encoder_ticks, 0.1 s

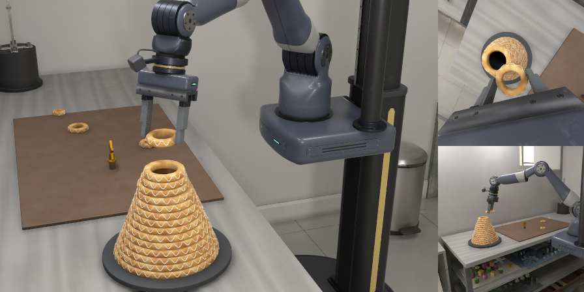R joints -39 49 48 2 69 -8, 555 410 243, 18 18 -97, 73 -69 0, 65. Torso joints 526. Base. Camera 808 1578 725, -28 -88 -39, -95 30 0
1605,2600,2590,2069,2832,1957,65,526,0,0,2048

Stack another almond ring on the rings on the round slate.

1575,2678,2453,2060,2885,2002,56,526,0,0,2048
